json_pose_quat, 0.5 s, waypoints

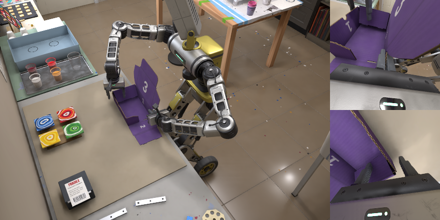R 467 -91 61, -1 1 -100, 92 -38 -2, 75. L 344 104 56, 0 -92 -39, -100 1 -3, 3. Base. Camera 783 1088 1196, -33 -61 -72, -88 47 0
{"right": {"position": [0.467, -0.091, 0.061], "rotation": [0.008, -0.832, -0.555, 0.003], "gripper": 0.075}, "left": {"position": [0.344, 0.104, 0.056], "rotation": [0.384, 0.579, -0.599, 0.399], "gripper": 0.003}, "base": [0.000, 0.000, 0.000]}

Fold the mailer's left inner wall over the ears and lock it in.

{"right": {"position": [0.454, -0.112, 0.058], "rotation": [0.016, -0.963, -0.263, 0.062], "gripper": 0.070}, "left": {"position": [0.345, 0.104, 0.055], "rotation": [0.384, 0.580, -0.596, 0.401], "gripper": 0.000}}
